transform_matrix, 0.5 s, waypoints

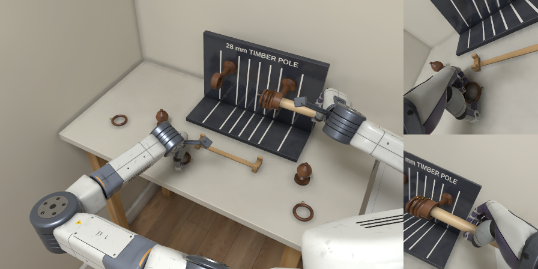R 676 128 186, 38 28 -88, 92 -9 37, 22, tips 15 28 124, 21 65 125, 4 65 125, -12 64 122, -28 63 109. L 529 484 1, 0 -1 -100, -96 -29 0, 31, tips 15 -15 109, 16 -78 109, 6 -44 74, -10 -40 66, -21 -39 59. Base. Camera -138 130 866, 65 28 -71, 38 -93 -2
right matrix: -0.028 0.924 0.382 0.676 0.955 -0.088 0.283 0.128 0.295 0.373 -0.879 0.186; gripper: 0.022; thumb: 0.015 0.028 0.124; index: 0.021 0.065 0.125; middle: 0.004 0.065 0.125; ring: -0.012 0.064 0.122; little: -0.028 0.063 0.109
left matrix: 0.294 -0.956 0.000 0.529 -0.956 -0.294 -0.009 0.484 0.009 0.003 -1.000 0.001; gripper: 0.031; thumb: 0.015 -0.015 0.109; index: 0.016 -0.078 0.109; middle: 0.006 -0.044 0.074; ring: -0.010 -0.040 0.066; little: -0.021 -0.039 0.059
base: 0.000 0.000 0.000

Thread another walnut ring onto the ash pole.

right matrix: -0.025 0.923 0.383 0.676 0.955 -0.091 0.282 0.128 0.295 0.373 -0.880 0.186; gripper: 0.007; thumb: 0.016 0.057 0.113; index: 0.020 0.052 0.121; middle: 0.005 0.057 0.122; ring: -0.012 0.059 0.120; little: -0.027 0.061 0.108
left matrix: 0.295 -0.956 -0.002 0.528 -0.956 -0.295 -0.009 0.484 0.008 0.005 -1.000 0.034; gripper: 0.016; thumb: 0.015 -0.021 0.108; index: 0.017 -0.074 0.106; middle: 0.006 -0.044 0.069; ring: -0.010 -0.041 0.062; little: -0.021 -0.040 0.055
